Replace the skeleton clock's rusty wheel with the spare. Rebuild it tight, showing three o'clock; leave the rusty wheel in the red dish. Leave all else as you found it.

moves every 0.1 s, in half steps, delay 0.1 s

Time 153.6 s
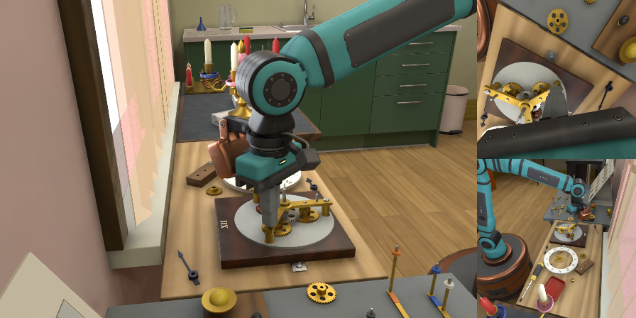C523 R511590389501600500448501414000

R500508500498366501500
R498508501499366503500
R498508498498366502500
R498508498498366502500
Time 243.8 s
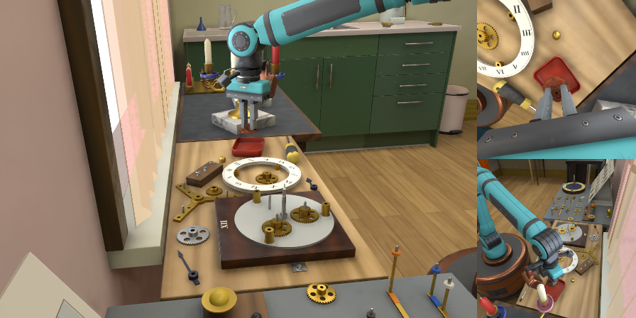C523 R506589506500600500417500556017

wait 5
R501496497
hold
hold
hold
R499520498500502500500
R496544498
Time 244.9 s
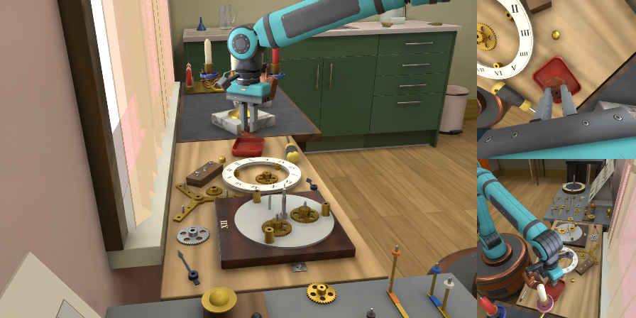C523 R506589506500600500417500556017

R496564498
R497562499
R502544499
R502524499
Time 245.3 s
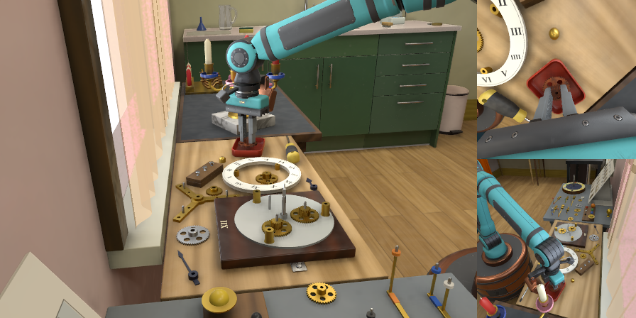C523 R505599506500600500418500557017

hold
hold
R501500497500500500513
hold
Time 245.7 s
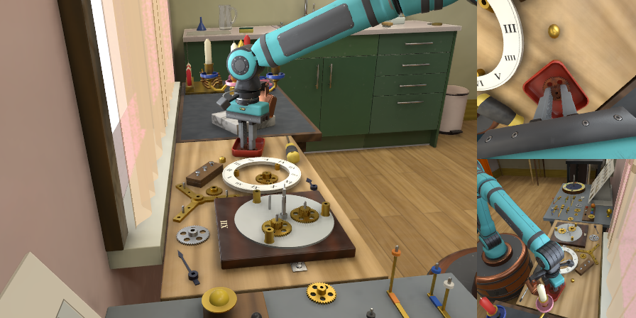C523 R505602506500600500418500557021

hold
hold
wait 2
R502488499
R502476499
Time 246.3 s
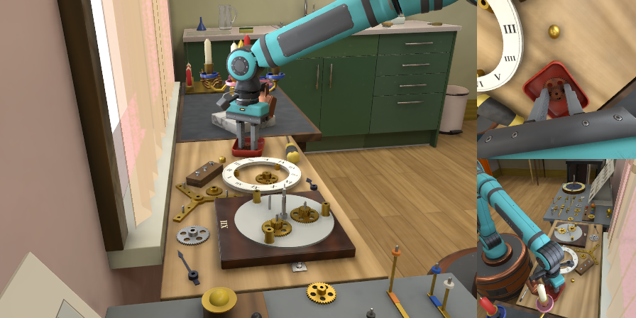C523 R505602506500600500418500557030

R502466499
R502460496
R506462474
R513466445
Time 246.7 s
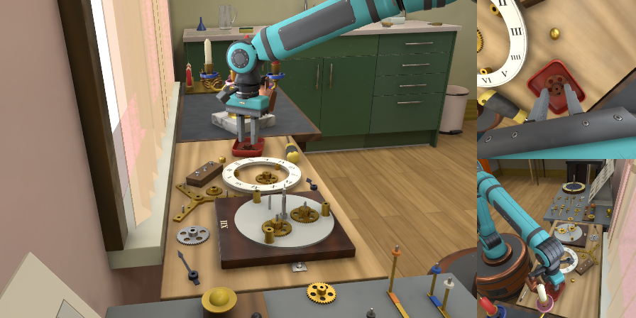C523 R505596505500600500418500557030

R521476410
R525484391
R527492380
R527496377
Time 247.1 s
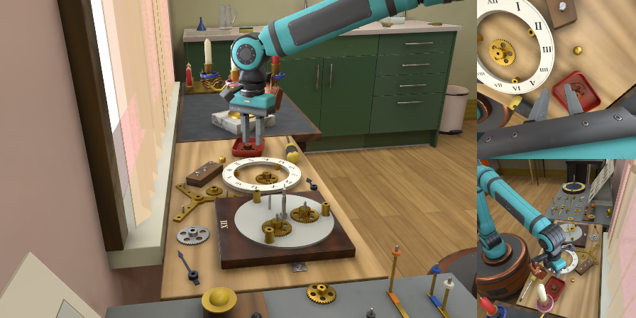C523 R509593487500600500418500557030

R526498383
R526498393
R521498410
R518498427
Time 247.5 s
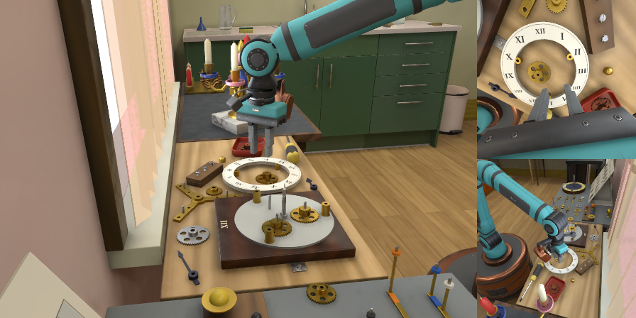C523 R513593468500600500418500557030

R513500448
R509502467
R505502482
hold
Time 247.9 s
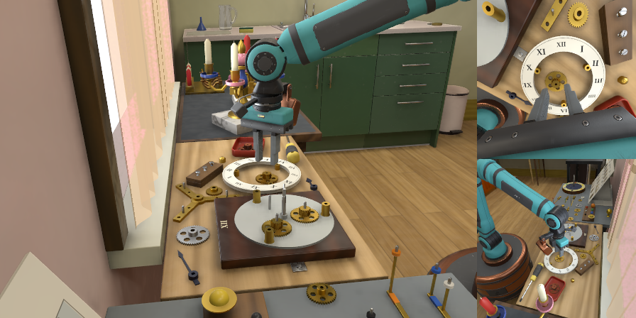C523 R515593461500600500418500557030

hold
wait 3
R501498502
R502498503
hold
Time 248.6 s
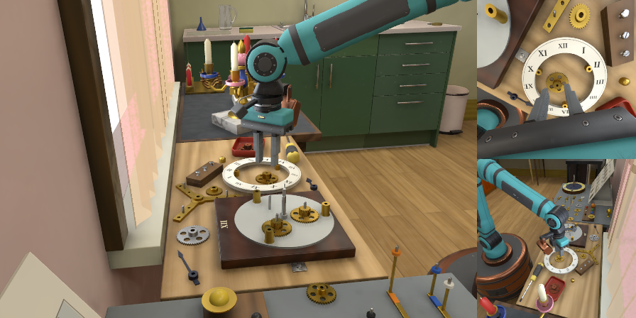C523 R515594460500600500418500557030

hold
hold
R500514500
R501530502
R501542502
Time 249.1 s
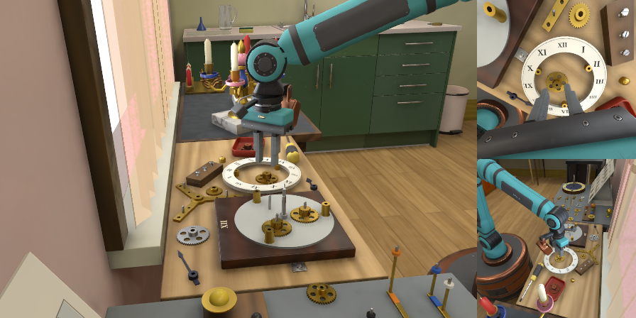C523 R515595461500600500418500557030

R501542502
R503530501
R502516499
hold
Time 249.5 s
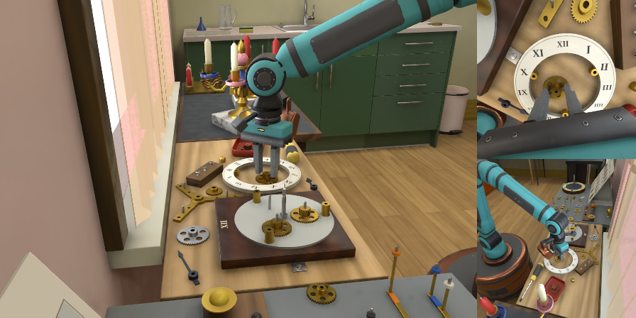C523 R515602461500600500418500557030

R502500499
hold
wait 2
R501498502500500500470
hold
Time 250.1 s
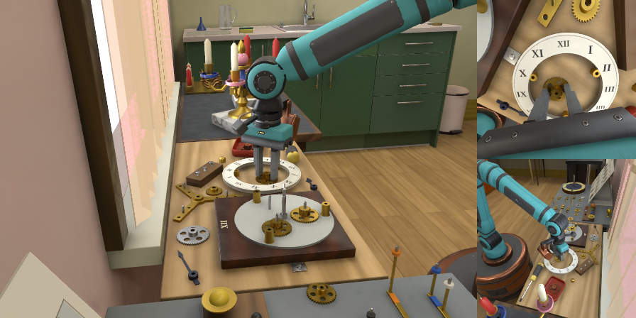C523 R515603461500600500418500557030

hold
hold
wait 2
R502486499
R502472499
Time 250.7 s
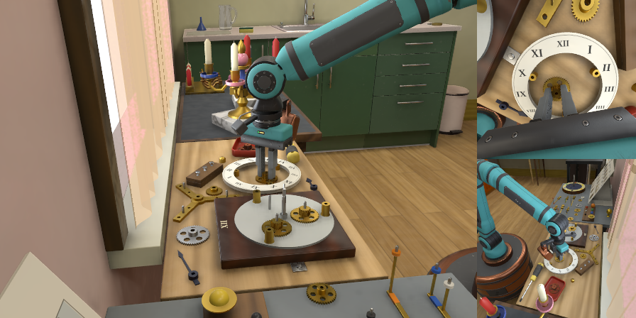C523 R515603461500600500418500557018

R502458499
R502450499
R501436497
R503422491
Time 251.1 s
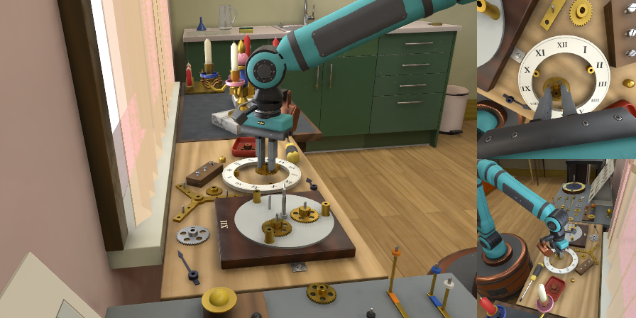C523 R515594461500600500418500557018

R501408470
R500402447
R498420416
R497446393
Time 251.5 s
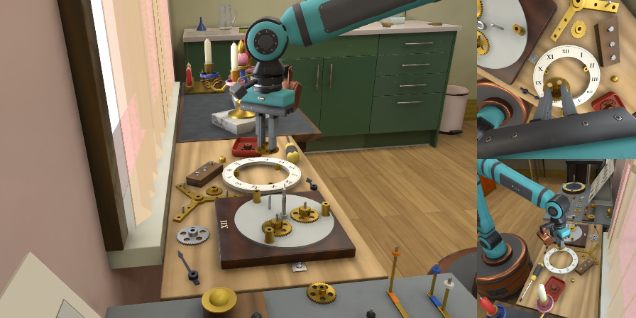C523 R515578452500600500418500557018

R495474377
R495488372
R496498374
R498506380
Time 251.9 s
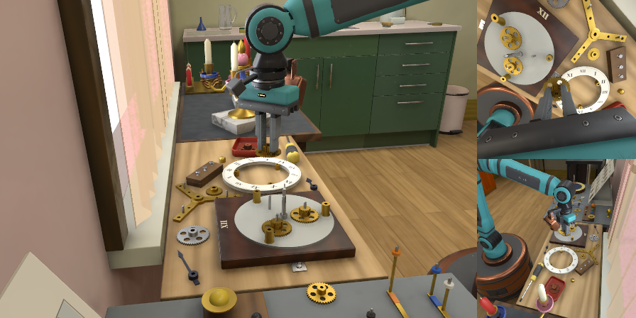C523 R514575430500600501418500557018

R499518403
R498530431
R500542464
R500550486
